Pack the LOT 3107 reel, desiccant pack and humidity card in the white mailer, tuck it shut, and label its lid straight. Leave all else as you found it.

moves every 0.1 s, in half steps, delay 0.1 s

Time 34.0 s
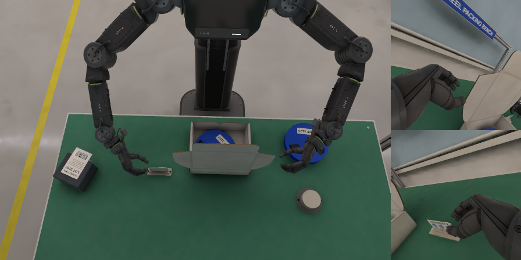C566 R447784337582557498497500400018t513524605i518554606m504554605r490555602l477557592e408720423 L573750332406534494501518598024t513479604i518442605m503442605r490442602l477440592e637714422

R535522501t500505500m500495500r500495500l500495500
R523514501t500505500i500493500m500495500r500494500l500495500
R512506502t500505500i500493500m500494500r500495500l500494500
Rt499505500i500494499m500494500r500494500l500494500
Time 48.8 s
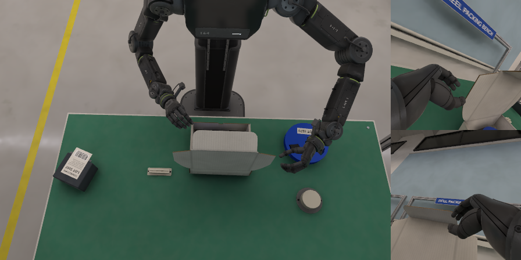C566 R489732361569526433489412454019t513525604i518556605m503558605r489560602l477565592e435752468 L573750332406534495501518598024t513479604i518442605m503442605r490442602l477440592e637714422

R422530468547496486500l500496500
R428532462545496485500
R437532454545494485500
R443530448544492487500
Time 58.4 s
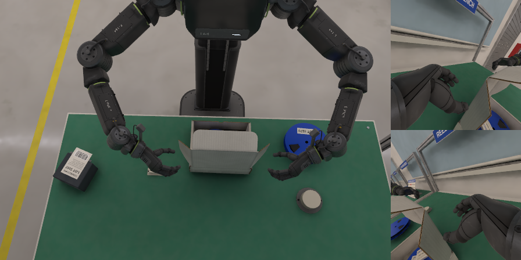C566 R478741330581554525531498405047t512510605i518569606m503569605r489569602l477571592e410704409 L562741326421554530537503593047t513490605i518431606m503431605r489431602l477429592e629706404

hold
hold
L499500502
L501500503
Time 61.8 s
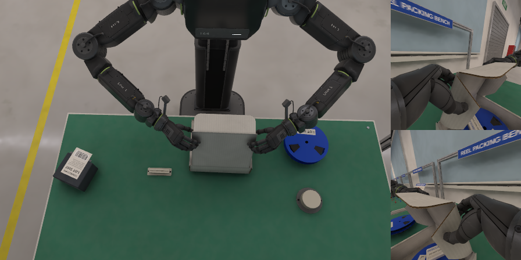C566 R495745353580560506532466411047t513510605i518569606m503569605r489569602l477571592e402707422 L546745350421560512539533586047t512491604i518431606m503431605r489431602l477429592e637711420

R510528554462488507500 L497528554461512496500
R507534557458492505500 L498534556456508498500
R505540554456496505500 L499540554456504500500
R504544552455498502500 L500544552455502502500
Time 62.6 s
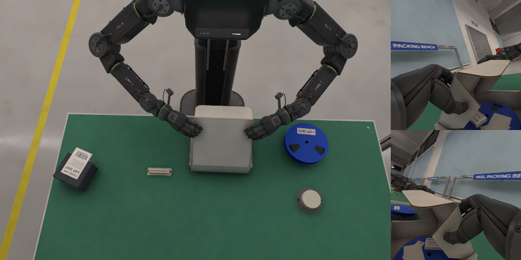C566 R496758369576561479541430441047t512509604i518569606m503569605r489569602l477571592e410734449 L546758366423562486546570555047t513491604i518431606m503431605r489431602l477429592e632732444

R480522517481502500500t503494500m500504500 L507528511476516475500t501504500i500497500m500497500l500499500
R473506506 L509514499486522466500l500499500
R471496499l500501500 L511510491492524461500t501505500i500496500m500496500r500496500l500497500
R471476493500506500500t499500500 L514510482494526460500t500506500i500495500m500495500r500495500l500496499e519454437
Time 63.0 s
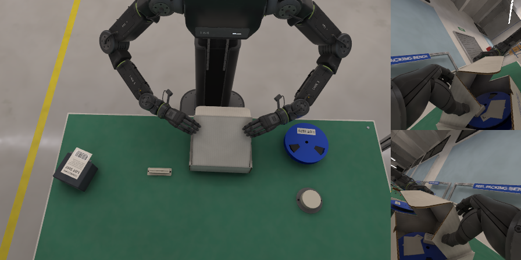C566 R494761371576559472540424449057t514504604i518573606m503573605r489574602l477575592e412737454 L548763368429568482557571541055t514495605i518427606m503428605r489427602l477427592e633730442

R478456491502510501500t498501500 L516516471496524461500t499504500i500496500l500496498
R505430491499516504500 L512518462498522461500t499501500
R542412495494518506500t499501500 L509518454498520461500i499502500m500499500
R582416508491520510500t499501500 L505516451497520463500
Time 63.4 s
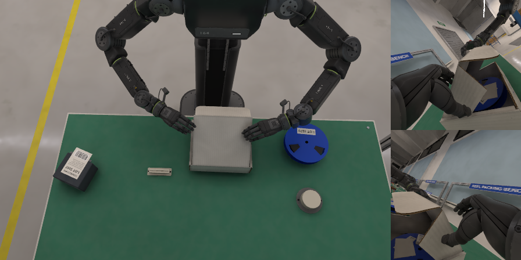C566 R491753369573560467538424447057t513504604i518573606m503574605r489574602l477576591e407731454 L550766363446584490579554528067t513500605i518418605m503423605r489422602l477424591e634723428

R608432525487520513500 L503514453498518468500i499506501
R622462544491522516500 L501514458499516470500i500506501
R626488558492524518500 L500510462498514474500
R624516566498526520500e577572449 L499508470497512478500i501506501
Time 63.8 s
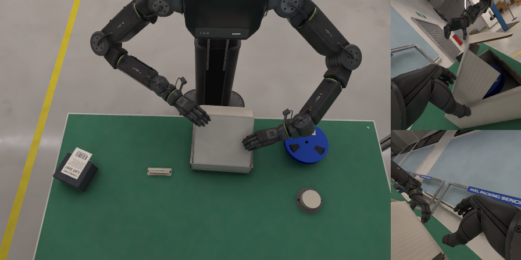C566 R506743371565562456537424447056t512505604i518573606m503574605r489574602l477576591e407730445 L551769356460592494590540519066t513499605i517420605m503423605r489422602l477424591e631722420

R616532565503526524500e605590467 L499506479497508482500
R600540556508528528500e618588481 L500504487
R581542543513530530500e620578493 L500502494500502494500i500505500
R558536529514528528500
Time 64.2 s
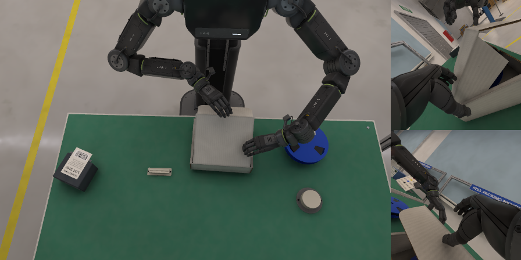C566 R526748381548570446537429440056t512505604i518573606m503574605r489574602l477576591e424744439 L551770351470595495594530513065t513499605i518421605m503423605r489422602l477424591e628721414

R539528517513524523500 Li500505500
R520516509510514516500
R509508505
R501502503501502503500
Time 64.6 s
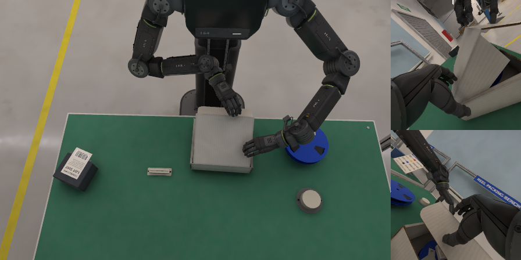C566 R533754385528580447537440429055t512505604i518573606m503574605r489574602l477576591e440753439 L552770350471596495595530513064t513499605i517423605m503423605r489422602l477424591e627721413

hold
hold
R500504500498502499500 L500510494500490506500
R502510501495502496500 L501518485500480513500i501503501
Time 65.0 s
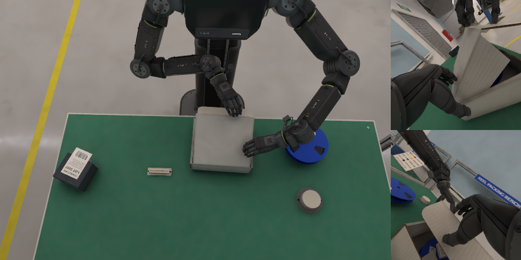C566 R534754385528580447537440429056t512505604i518573606m503574605r489574602l477576591e441753439 L552770350471596495595530513064t513499605i517423605m503423605r489422602l477424591e627721413

R506514500493502496500t501499500 L502528475500470519500
R506514500493502496500 L502532467500464521500
R505514497494504498500 L499538451498466520500i500501500
R505516497494504498500 L497542438499472516500
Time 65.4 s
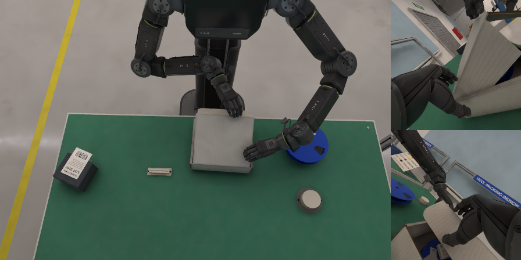C566 R535756385528578444535437431056t513505604i518573606m503574605r489574602l477576591e441754441 L552775346462592490587540529063t513499605i518425606m503423605r489422602l477424591e625726416

R502520492494502498500 L496546436499482510500i500499500
R502524488495502496500 L496550446i500498500
R499528483 L497544472i500497500
R499530479500502500500m500499500 L497536497498498499500
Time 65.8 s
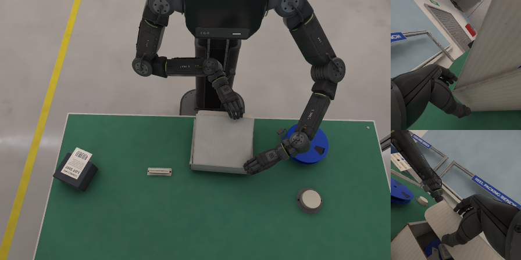C566 R535759383529575441533434432057t514504604i518573606m503574605r489574602l477576591e442755443 L551783335457589486581545537065t513499605i518420605m503423605r489422602l477423591e617732412

R498532474505500504500t499501501 L498528508
R495534469509500505500i499501500 L498522508i501510502
R496536473510500503500t498502500i499500499 Li502515503
R497536484508500502500t499505500i499498500m500499500r500496500l500495500e502500488 Li502518503
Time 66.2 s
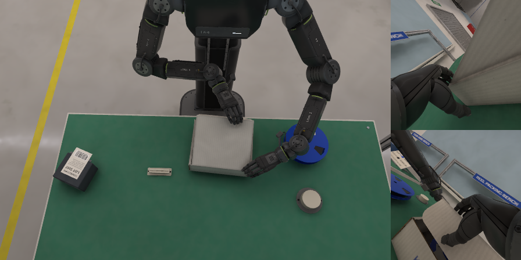C566 R536764379527577443534436431059t514503605i518575605m503574605r489574602l477576591e442754441 L552785335456588484580547538071t513499605i516410602m503421605r489422602l477423591e616734413

R499534496511500506500t499508500i500495501m500498500r500495500e504500489 Li502521503
R501530503518500510500i500495501l500496500e507500484 Li502523503
R503522503523500512500 Li502525503m501502500
R503516503525500512500t499504500i500497500 Li502526503
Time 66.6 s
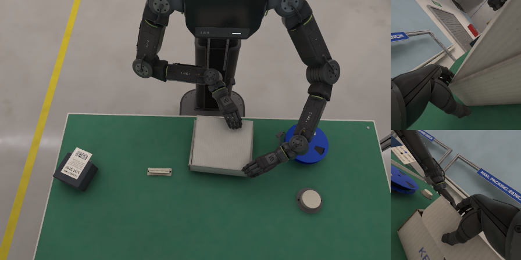C566 R535770379525581447535441427054t514506605i518574606m503572605r489570602l477571592e443754440 L551785335455588483579548538070t513499605i516412603m503422605r489422602l477423591e616734413

R501508504522500509500t499500500i500501500 Li502528503
R498504506518500508500t500498500i500502500m500501500r500501500l500501500 Li502529502
R496500505515500507500t500497500i500503500m500502500r500503500l500502500 L496516505i501531502
R496500505515500507500t499496500i500503500m500503500r500504500l500503500 Li501532501
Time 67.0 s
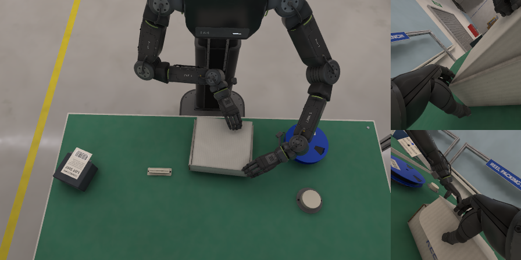C566 R536772380520589458538454420054t514507605i518574606m503573605r489569602l477571592e445754437 L551784335455588483579548538068t513499605i517414603m503423605r489422602l477423591e616734413

R496500505513500506500t499496500i500504500m500503500r500504500l500501500 Li501533501
R496500505513500506500t499493500i500507500m500508500r500507500l500506498 Li501534500m500499500
R496500505513500506500t499489499i500508500m500511500r500511500l500511496 Li501535499
R496500505515500507500t499491499i500507500m500510500 Li501536499
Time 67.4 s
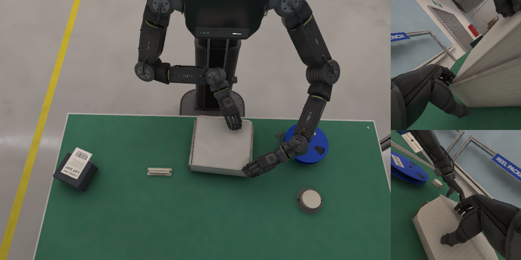C566 R535772381517592465540461417064t514502605i518579606m503577605r489575602l477574591e446754435 L551784335455588483579548538067t513499605i518415604m504423605r489422602l477422591e616734413

R498500506513500506500t499496500i500506499m500504500r500507500
R498502506513500506500i500504499l499502499
R500512506m500498500 Li500536498
R500524506i500501500
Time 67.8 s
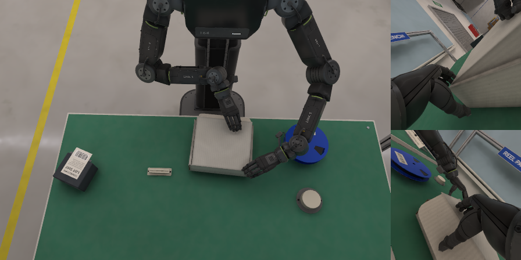C566 R534772382513595472541469414081t513494604i518588605m503587605r489585602l477584588e447754433 L551784335455587483579548538067t513499605i518416604m504422605r489422602l477422591e616734413

R499534508i500499500
R499536508i500497501m500496500
R500532506e494500504
R501526504
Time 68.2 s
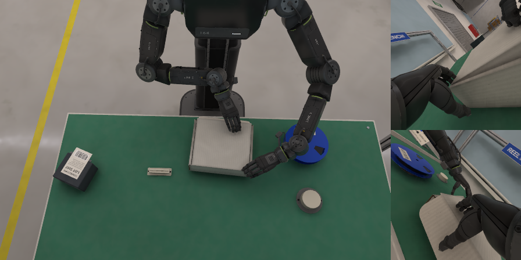C566 R534778383513596474541471414081t513494604i518588605m503587605r489585602l477584588e447755436 L551784335455587483579548538067t513499605i518417604m504422605r489422602l477422591e616734413

R499522502m501496500
R499518502
Ri500498500m501495501
Ri500497501m501494502
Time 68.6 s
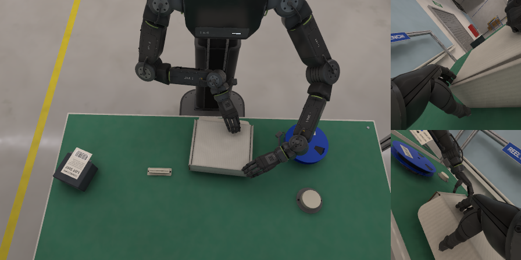C566 R534780384513595473541470414081t513494604i518588605m503588604r489585602l477584588e446754436 L551784335455588483579548538067t513499605i518417604m504422605r489422602l477422591e616734413

R500498500m501493502
R501484503i500496501m501492502
R501474503m501491502
R501468504
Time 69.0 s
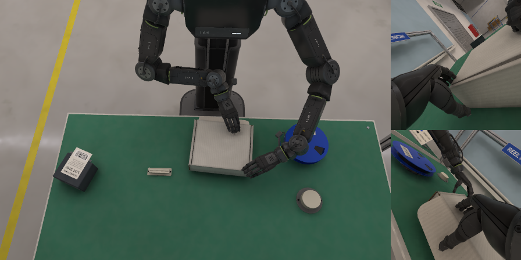C566 R534779384513595473541470414079t513494604i518586605m504585605r489585602l477584588e446755436 L551784335455587483579548538067t513499605i518417604m504422605r489422602l477422591e616734413

R499476502m500501500
Ri500501500m500504500
R500496500m499505499
hold
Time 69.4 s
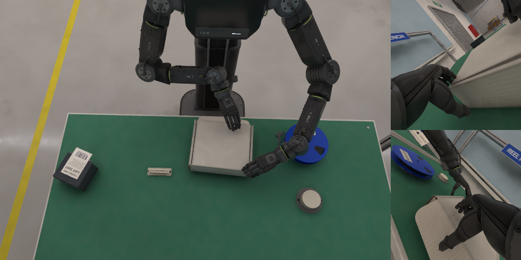C566 R534775384513596474541471413077t513494604i518585606m504582606r489585602l477584588e447754435 L551784335455587483579548538067t513499605i518417604m504422605r489422602l477422591e616734413

hold
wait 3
R501500498
hold
hold
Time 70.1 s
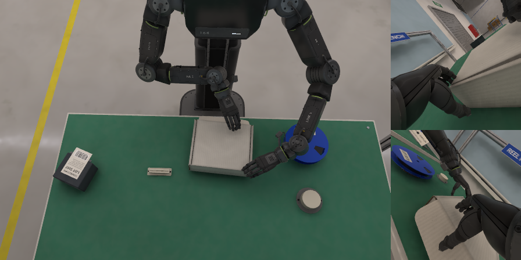C566 R534775384513596474541471413078t513494604i518585606m503585605r489585602l477584588e447754435 L551784335455587483579548538067t513499605i518417604m504422605r489422602l477422591e616734413

hold
R496500511489500496500t500502500i500498500m500498500r500498500l500499500 L500516506
R493500523478502491500t500504501i500499500 L501510504
R489502534467502485500t500511502i500496501m500496501 L499504504
R489502541461504483500t500502500i500499500m500499500 L499500504
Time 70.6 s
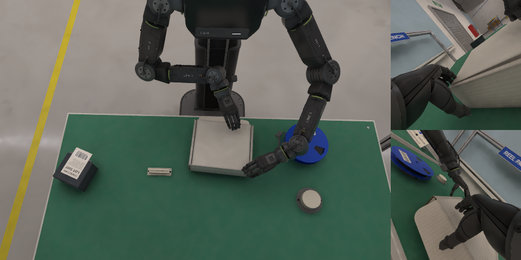C566 R534775386515593467540464416074t513497605i518583606m503583605r489584602l477581589e444755440 L551784335455588484579548538066t513499605i518419605m504422605r489422602l477422591e616734413

R488504542457504482500t500506500i500497500m500498500e468498567 L501502504
R489510541458502480500t500510501i500495501m500497500
R488516536458502480500t500495499i500502499m500501500
R487524534457500482500i500503499 Li499522497
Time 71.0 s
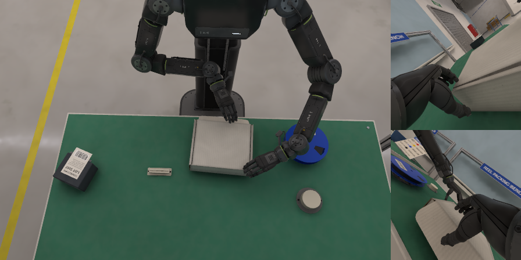C566 R532775391523582448533443425063t513504606i518580606m503581605r489583602l477580590e440755449 L550782335455588484580547538061t513499605i519429606m504422605r489422602l477422591e617733413

R488530532457500482500 Li498521497
R487534527457498482500 Li498519498
R487534513459498483500 Li498518498
R489530496465498484500 Li499517498
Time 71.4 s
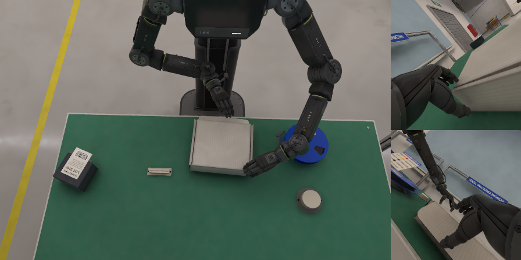C566 R530779396531564429525423442073t513497605i518582605m503582605r489583602l477581589e437754455 L550782335456588484580547538061t513499605i519429606m504422605r489422602l477422591e617733413

R491522476475500488500 Li499516499
R491514463484500493500 Li499515499
R493502462490500497500 Li498514499
R495490465494500498500 Li498514499
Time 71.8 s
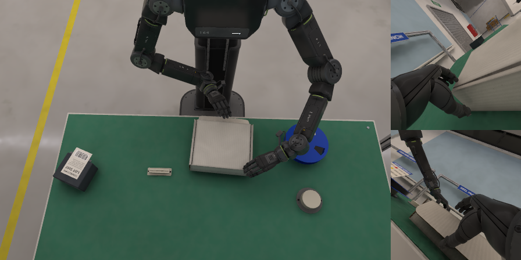C566 R528783392536547419519412457074t513496605i518583605m503582605r489583602l477581589e439754451 L550782335456588484580547537062t513499605i519428606m504422605r489422602l477422591e617733413

R498480474 Li498513500
R498474480 Li498512500
R499470485 Li499512500
R498468487t499502500 Li499511500
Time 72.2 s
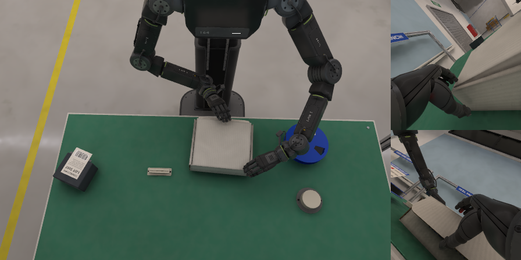C566 R527780388536546419518411458075t513495604i518583605m503582605r489583602l477581589e438754449 L551782335456588484580547537063t513499605i517426606m504422605r489422602l477422591e617733413

R497466489
R499466489 Li499511500
R499464491t499502501 Li499510500
R498468493
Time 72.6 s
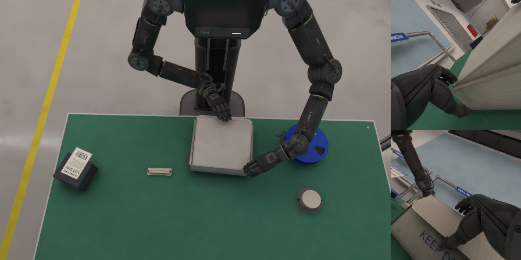C566 R527774386536546419518411458075t513495604i518583605m503582605r489583602l477581589e437753449 L551782335456588484580547537063t513499605i517425606m504422605r489422602l477422591e617733413

R499478496t499503501 Li500510500
R499488497498500499500 Li500510500
Rt499503500 Li500510500
Li500510500
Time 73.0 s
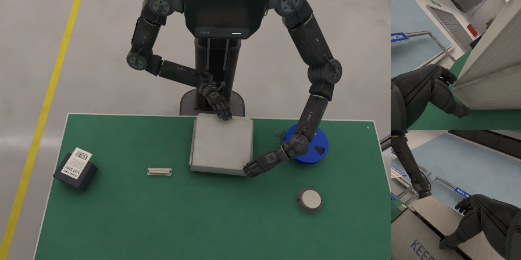C566 R527770385536546419518411458074t513496605i518583605m503582605r489583602l477581589e435753449 L551782335456588484580547537064t513499605i517424605m504422605r489422602l477422591e617733413

hold
Li500509501
Rt499501500
L499502502
L498486506502502494500
L499472516501510490500i501509501
